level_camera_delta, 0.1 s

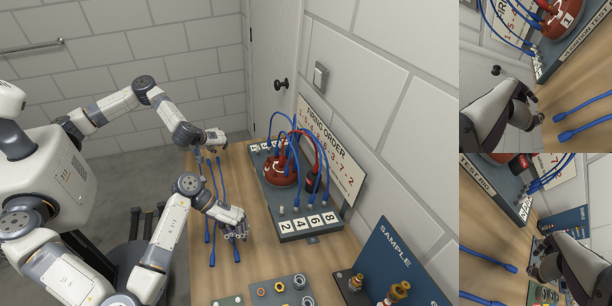R -43 671 362, 12 89 -44, 99 -13 0, 14, tips 15 27 125, 15 67 125, 7 44 74, -10 40 66, -22 39 59. L -110 669 771, -3 90 43, -95 11 -29, 14, tips 16 -26 124, 15 -67 125, 6 -43 74, -10 -40 66, -22 -39 60. Base. Camera 1580, -7 67 74, 100 10 0

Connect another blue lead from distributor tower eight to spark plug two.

R491519501479490508499t500500500i500500500m500499499r500500500l500500500 L489520499520508512501t500500500i500500500m500500500r500500499l501500499 B500500500
